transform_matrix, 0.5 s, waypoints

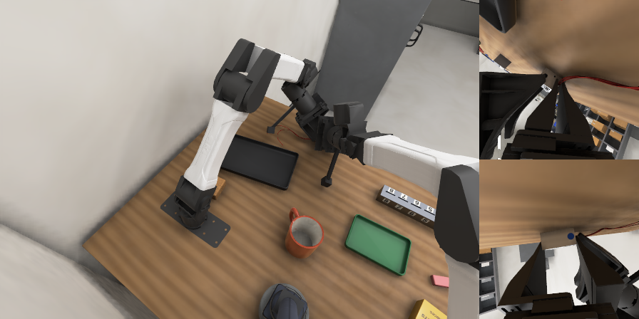R 479 107 823, 67 39 -63, -50 87 1, 50. L 488 157 818, 7 -74 -66, 78 46 -43, 5. Camera -99 42 1437, 49 34 -80, 57 -82 0
right matrix: -0.548 -0.496 0.673 0.479 -0.309 0.868 0.388 0.107 -0.777 0.005 -0.629 0.823; gripper: 0.050
left matrix: -0.625 0.777 0.070 0.488 0.486 0.458 -0.745 0.157 -0.611 -0.432 -0.664 0.818; gripper: 0.005

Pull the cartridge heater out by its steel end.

right matrix: -0.542 -0.514 0.665 0.475 -0.311 0.858 0.409 0.113 -0.781 0.015 -0.625 0.824; gripper: 0.040
left matrix: -0.619 0.782 0.071 0.477 0.477 0.446 -0.758 0.176 -0.624 -0.436 -0.649 0.819; gripper: 0.003
